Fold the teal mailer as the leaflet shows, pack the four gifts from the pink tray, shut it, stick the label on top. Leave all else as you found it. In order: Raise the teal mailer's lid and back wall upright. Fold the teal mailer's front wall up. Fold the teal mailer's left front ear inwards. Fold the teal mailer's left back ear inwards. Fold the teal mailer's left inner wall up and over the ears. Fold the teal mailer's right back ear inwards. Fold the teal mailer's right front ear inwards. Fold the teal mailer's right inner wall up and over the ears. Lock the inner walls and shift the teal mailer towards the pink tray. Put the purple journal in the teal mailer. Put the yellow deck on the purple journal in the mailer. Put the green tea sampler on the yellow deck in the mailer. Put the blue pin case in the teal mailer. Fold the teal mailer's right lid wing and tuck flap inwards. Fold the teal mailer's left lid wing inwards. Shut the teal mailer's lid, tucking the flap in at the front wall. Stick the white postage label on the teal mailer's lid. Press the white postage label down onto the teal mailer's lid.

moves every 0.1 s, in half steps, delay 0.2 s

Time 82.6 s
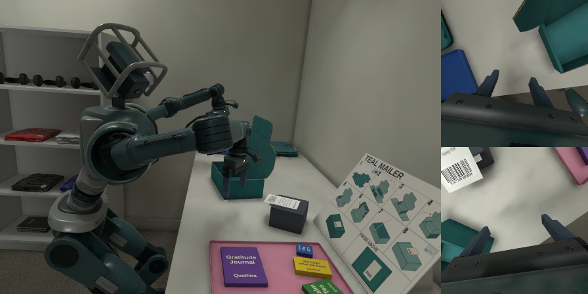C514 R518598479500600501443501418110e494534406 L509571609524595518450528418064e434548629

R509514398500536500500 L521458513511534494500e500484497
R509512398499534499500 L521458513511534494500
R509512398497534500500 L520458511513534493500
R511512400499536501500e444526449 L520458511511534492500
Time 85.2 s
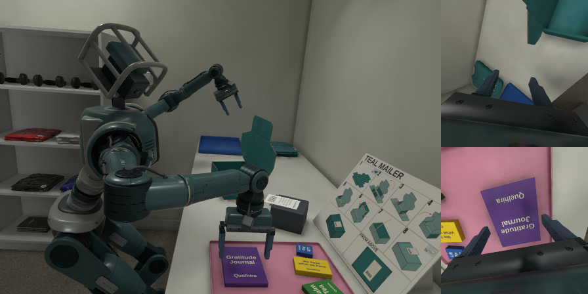C514 R522613415500600500400500491110e459556373 L520546616548587513417550477064e435541627

hold
hold
R499502499
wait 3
R500514503
R500526503
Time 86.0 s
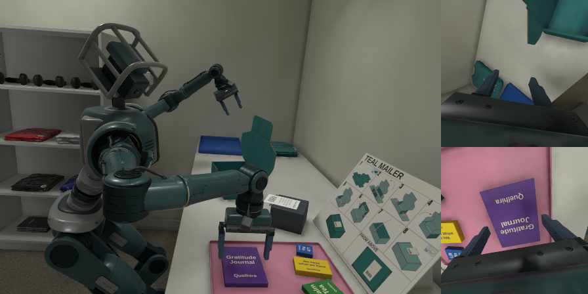C514 R522613414500600500400500491110e459556373 L520546616548587513417550477064e435541627

R500532500
R500528500
R500518500
hold
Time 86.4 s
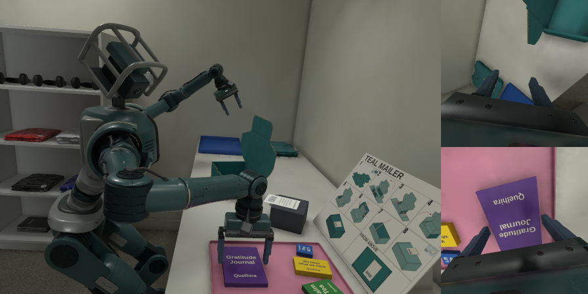C514 R522618415500600500400500491110e460556373 L520546616548587513417550477064e435541627

hold
R500500500500500500491
hold
hold
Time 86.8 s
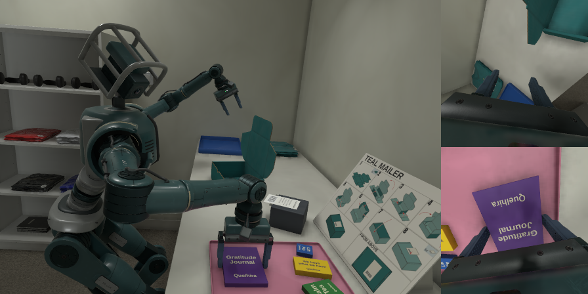C514 R522620415500600500400500491109e460556373 L520546616548587513417550477064e435541627

hold
R500500500500500500495
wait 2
R500458511
R500420528
R500414557500498500500
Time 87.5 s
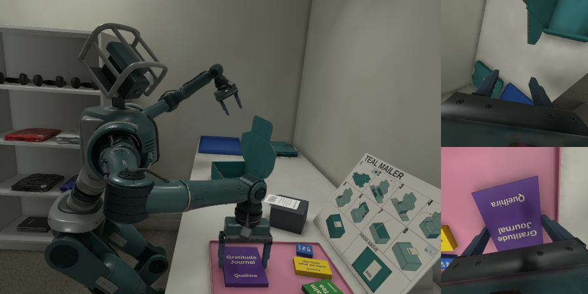C514 R522617415500600500400500491105e460556374 L521546616548587513417550477064e435541627

R497434579499496501500
R495456595500494500500
R494472605
R495484609500496500500e566454550
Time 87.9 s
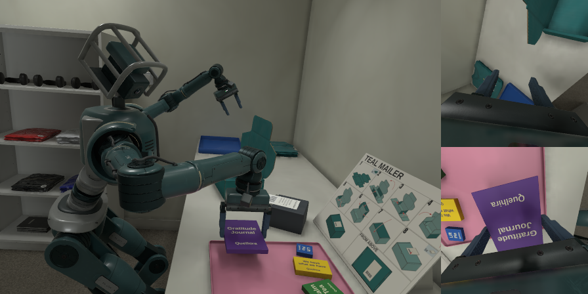C514 R521602431500600500401500489105e468550378 L521546616548587513417550477064e435541627

R496488610500496500500
R496488610501496499500
R495488612503496500500
R495488612501494501500
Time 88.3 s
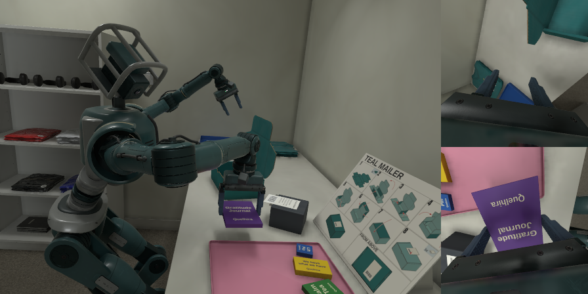C514 R520599454500600499401500486105e482541390 L521546616548587513417550477064e435541627

R495488612500494500500e559466585
R496490610e552468589
R499490610501496499500e546476592
R501492612501494499500e540482598
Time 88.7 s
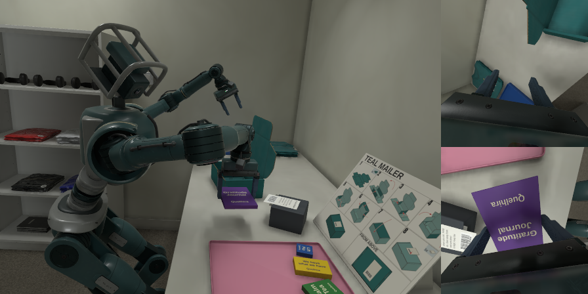C514 R518597478500600499401500483105e495534408 L520545616548587513417550477064e435541627

R501492609e533486599
R502492610501496499500e529492603
R502494610e522496602
R504494612501496499500e515500606
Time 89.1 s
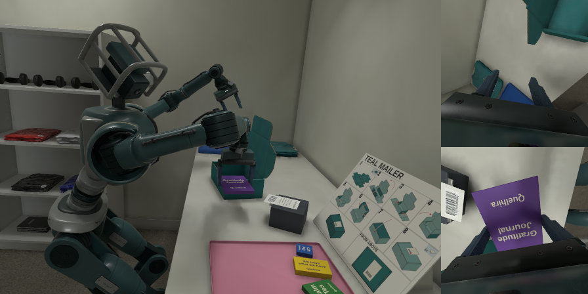C514 R518596502500600500402500479105e503531430 L520546616548587513417550477064e435541627

R505496610500494500500e508504608
R506496609e501508609
R508496608501496499500e494512607
R511496610501496499500e484518612
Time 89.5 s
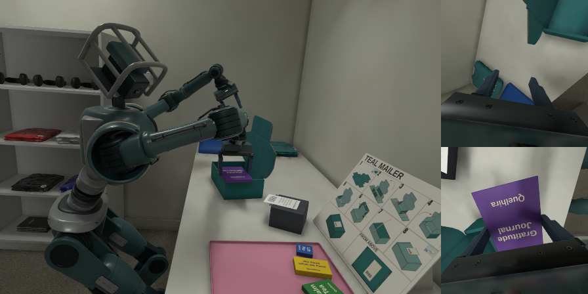C514 R519595526499600499403499477105e504532453 L521546616548587513417550477064e435541627

R511498610501496499500e475522614
R509504609501496499500
R508514602
R507546567
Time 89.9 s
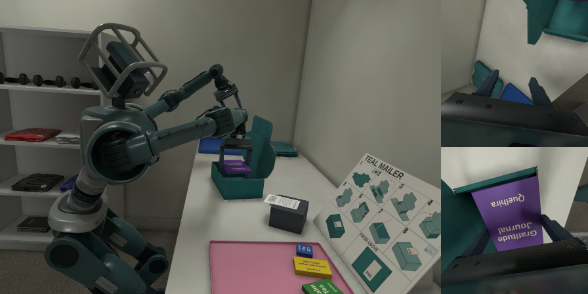C514 R521595550500600500404499474105e499537478 L521545616548587513417550477064e435541627

R505578528
R506596506
R503594500
R501570499
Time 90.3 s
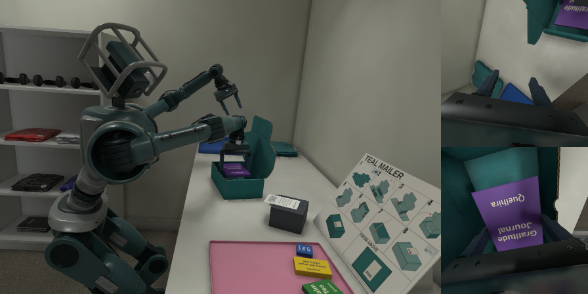C514 R521609559500600500404500473105e495548489 L521546616548587513417550477064e435541627

R500542497
R501516499
R501504499
hold
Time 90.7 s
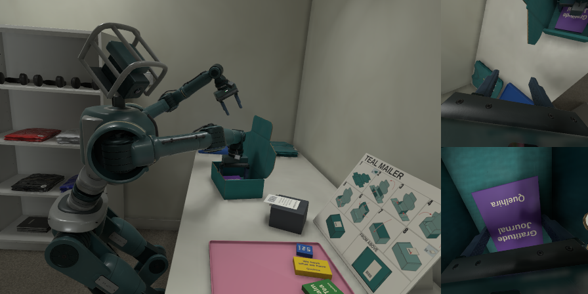C514 R521620559500600500404500473105e496553489 L521546616548587513417550477064e435541627

hold
R500500500500498500510
R500502500
R500502500500500500500
hold
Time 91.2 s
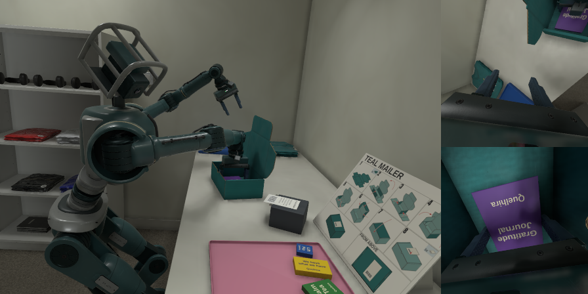C514 R521620559500600500404500473110e496554490 L520546616548587513417550477064e435541627

hold
hold
R500476500
R500434500
R501404496
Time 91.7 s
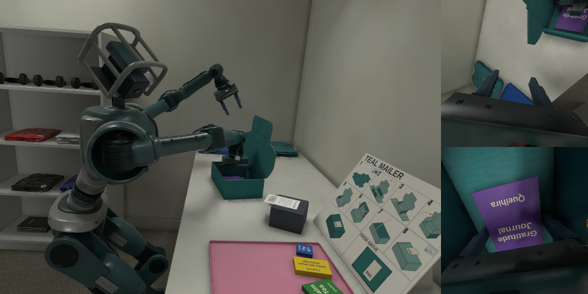C514 R521619559500600500404500473110e496553489 L521546616548587513417550477064e435541627

R501398493
R504418473500502500500
R512450441500504500500
R520478412499506501500
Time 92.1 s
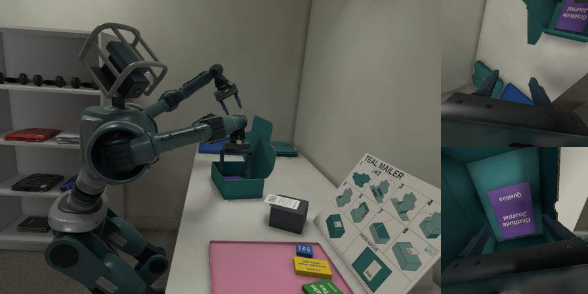C514 R522599557500600500404501473110e496542486 L520546616548587513417550477064e435541627

R522494400499508501500e533474400
R522498394500508500500e526472396
R522498394500508500500
R525498394499508501500
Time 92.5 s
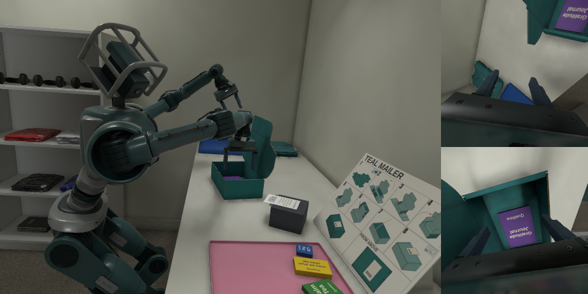C514 R526596536501600500402501478110e503536465 L521546616548587513417550477064e435541627

R526500396499508501500
R528500397499506501500
R529500396499506501500
R530500397500508500500
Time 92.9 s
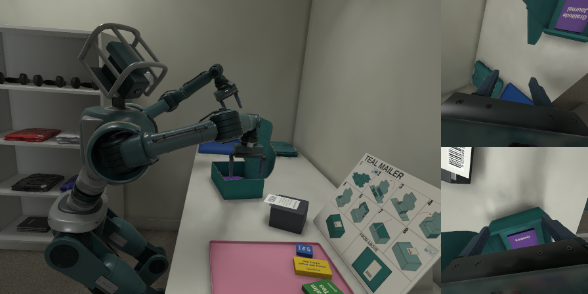C514 R532596514500600500401500484110e505534444 L520546616548587513417550477064e435541627

R532500398500508500500
R533498400499508501500
R536498397499508501500e481502432
R537500398500506500500e479502436
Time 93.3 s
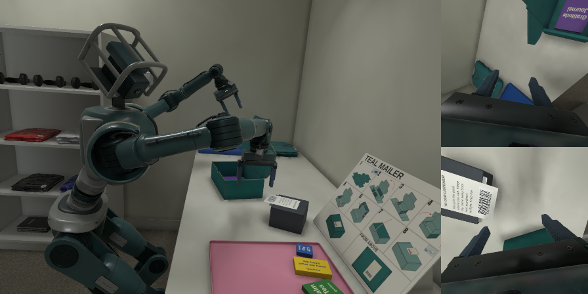C514 R539596492500600500401500489110e503535426 L520546616548587513417550477064e435541627

R537500398500506500500
R537502398500508500500
R539502400500508500500
R539500400497508500500
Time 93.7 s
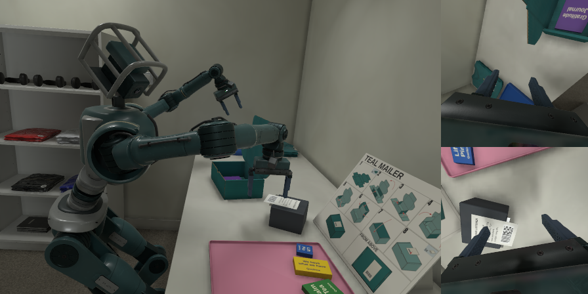C514 R547596470500600501400500495110e498537413 L520546616548587513417550477064e435541627

R540500401497508500500
R539500403500508500500
R539500400500506500500e486506477
R539500400500506500500e490504484
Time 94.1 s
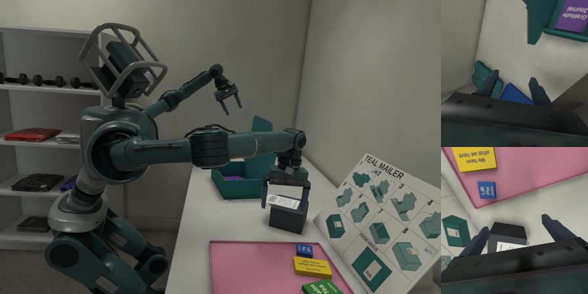C514 R556596448500600500400500501110e495540405 L520546616548587513417550477064e435541627

R540498401499508499500
R537510407499508499500
R532526418500508500500
R524550437500508500500
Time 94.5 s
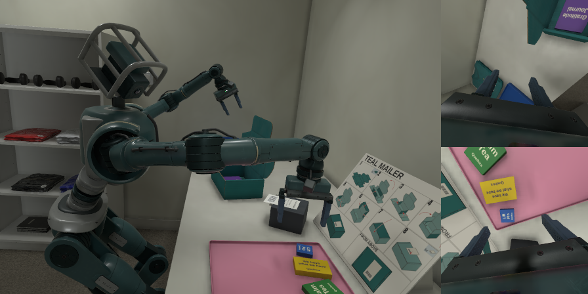C514 R564596427500600500400500506110e494542402 L520545616548587513417550477064e435541627

R517576455499508499500
R511570472
R506536489
hold
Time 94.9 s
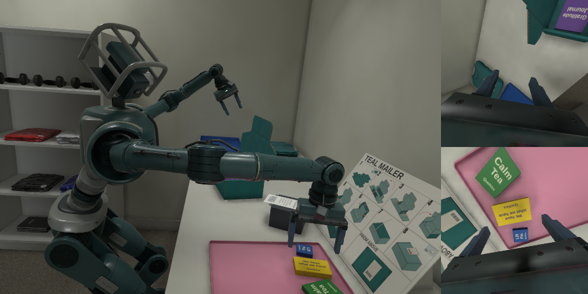C514 R569610416500600500401500511110e495549402 L521546616548587513417550477064e435541627

hold
hold
hold
R499516496500502500500
R497532494500504500500
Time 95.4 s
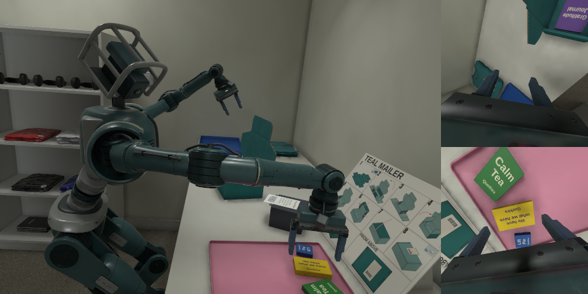C514 R569610416500600500401500511110e495549402 L520546616548587513417550477064e435541627

R497534494
R499526499
R500522500
R500522500
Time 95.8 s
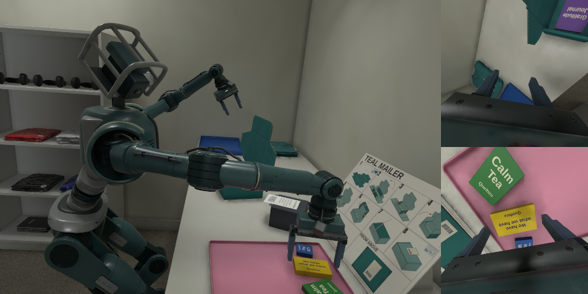C514 R568616415500600500401500513110e495552402 L521546616548587513417550477064e435541627

R500514500
hold
hold
R500500500500500500478
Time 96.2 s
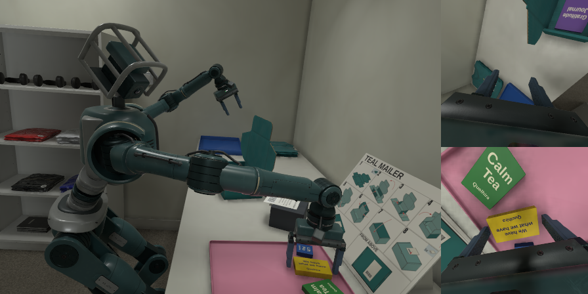C514 R568620416500600500401500512110e495553402 L521546616548587513417550477064e435541627

hold
hold
hold
hold
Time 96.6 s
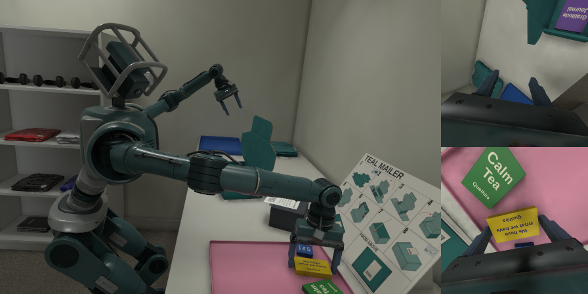C514 R568620416500600500401500512092e496553402 L520546616548587513417550477064e435541627

hold
R500500500500500500495
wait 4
R500454503
R497410508500498500500
R493394521500494500500e493450501
R487408535499492501500
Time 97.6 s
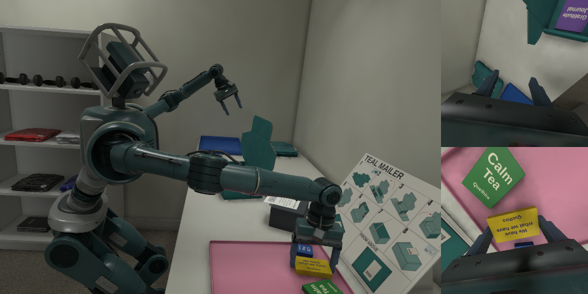C514 R569613416500600500401500512092e495549401 L521546616548587513416550477064e435541627

R478434558499492501500
R470464575500492500500
R464486592501490501500
R461494600501490501500
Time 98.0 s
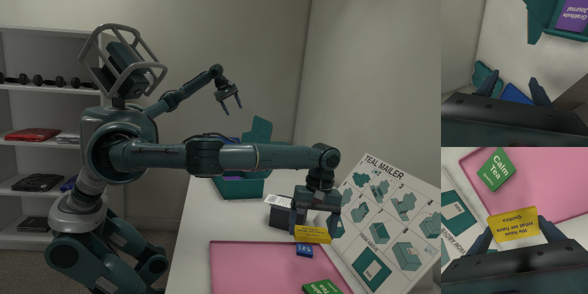C514 R565597425500600499400500507092e493542402 L520546616548587513417550477064e435541627

R460500604500492500500
R460500604500492500500e511484523
R460500604501492501500
R460500604501490501500
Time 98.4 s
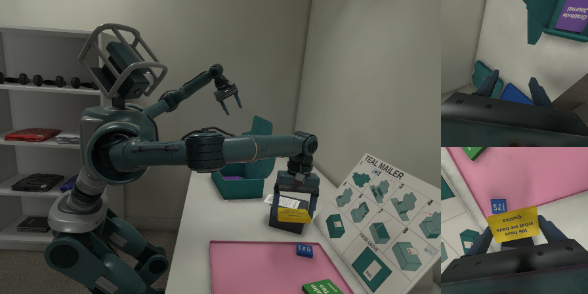C514 R556595447500600499400500500092e495539405 L520546616548587513417550477064e435541627

R458500603501490501500
R458500603500492500500
R460500604500492500500e519484554
R460500604500490500500
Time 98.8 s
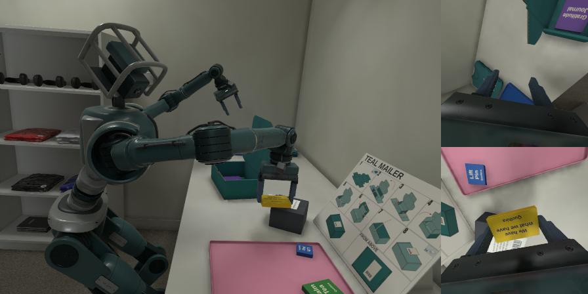C514 R547595469500600500400500493092e499537414 L521546616548587513417550477064e435541627

R461498606500490500500
R465498607501492499500
R468498607503492500500
R472498606501492501500
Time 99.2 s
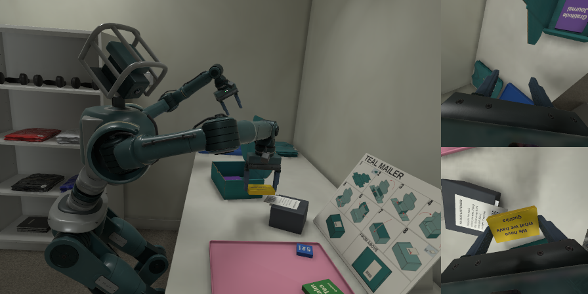C514 R538595492500600499401500487092e503535428 L520546616548587513417550477064e435541627

R475498606500492500500e508494593
R478498609500492500500e502496596
R479496610501490499500e498502600
R481498609501492499500
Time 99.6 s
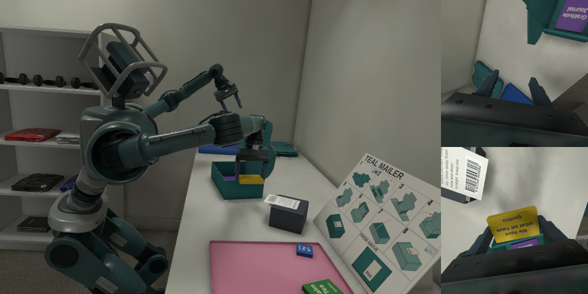C514 R532595515500600499402499481092e505534448 L521546616548587513417550477064e435541627

R484500609501492499500
R485506605501494499500
R487530583500496500500
R491556557
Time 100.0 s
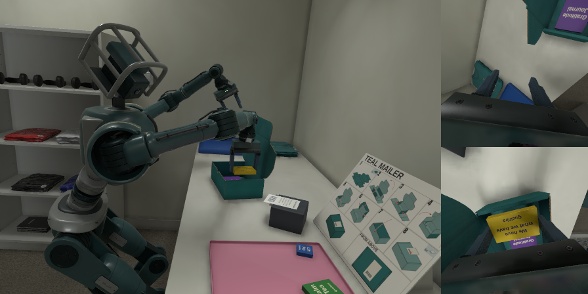C514 R528595538500600500403500475092e502537471 L520546616548587513417550477064e435541627

R498580527
R500590508
R501572499
R500544497
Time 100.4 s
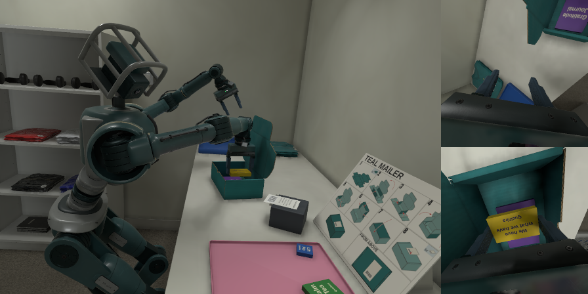C514 R526608549499600499404499474092e501547479 L520546616548587513417550477064e435541627

R500518500
R500506500
hold
hold
